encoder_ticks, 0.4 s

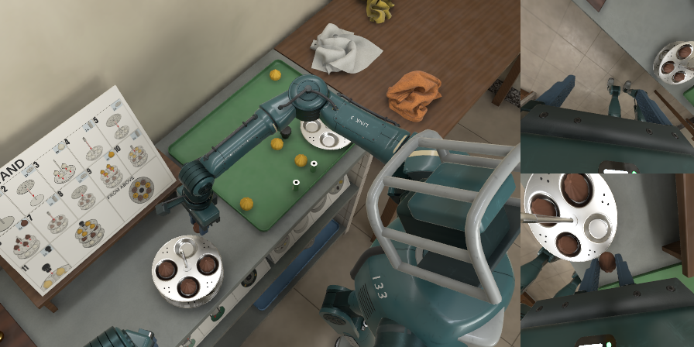R joints 97 22 -107 79 99 -71 -1, 541 -84 129, 6 8 -100, 82 -57 0, 28. L joints 112 52 -97 86 103 -101 35, 495 308 303, 0 0 -100, 0 -100 0, 110. Torso joints 398. Base. Camera 232 401 1292, 15 -49 -86, -96 -28 -1
3148,2297,826,2941,3176,1236,2040,28,3322,2637,946,3031,3219,896,2447,110,398,0,0,2048

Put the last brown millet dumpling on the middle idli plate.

3096,2179,855,2772,3180,1227,1878,27,3322,2638,946,3032,3219,896,2447,110,398,0,0,2048
